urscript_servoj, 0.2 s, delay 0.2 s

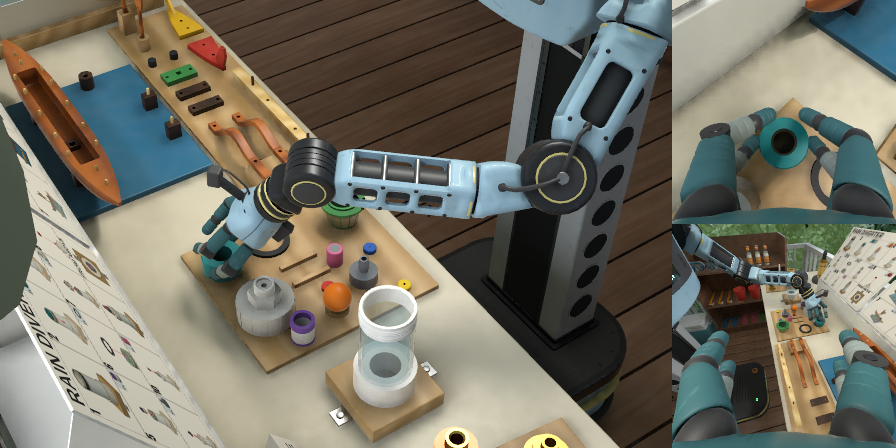R joints -29 56 53 117 -47 93 -148, 335 -316 332, 20 89 -41, 97 -23 -2, 112, tips 19 -66 131, 19 66 131, -19 66 131, -19 -66 131. L joints 40 17 -48 76 -134 54 -100, 608 19 53, 45 -47 -76, -73 -69 0, 22, tips 19 23 129, 19 -16 128, -19 -34 131, -19 34 131. Torso joints 704. Base. Camera 1013 951 1080, -39 -60 -70, -84 55 0
servoj([-0.5050, 0.9708, 0.9336, 2.0407, -0.8146, 1.6208, -2.5838]) # right
rq_move(0) # right
set_thumb([0.019, -0.066, 0.131]) # right
set_index([0.019, 0.066, 0.131]) # right
set_middle([-0.019, 0.066, 0.131]) # right
set_ring([-0.019, -0.066, 0.131]) # right
servoj([0.6991, 0.3045, -0.8366, 1.3269, -2.3366, 0.9441, -1.7529]) # left
rq_move(205) # left
set_thumb([0.019, 0.023, 0.129]) # left
set_index([0.019, -0.016, 0.128]) # left
set_middle([-0.019, -0.034, 0.131]) # left
set_ring([-0.019, 0.034, 0.131]) # left
set_torso([0.704])
set_base([0.000, 0.000, 0.0000])

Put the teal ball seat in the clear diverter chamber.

servoj([-0.5052, 0.9702, 0.9345, 2.0419, -0.8146, 1.6209, -2.5828]) # right
servoj([0.7419, 0.4104, -0.7777, 1.6092, -2.3805, 1.1718, -1.5030]) # left
rq_move(148) # left
set_thumb([0.019, 0.032, 0.131]) # left
set_index([0.019, -0.032, 0.131]) # left
set_middle([-0.019, -0.029, 0.131]) # left
set_ring([-0.019, 0.030, 0.131]) # left
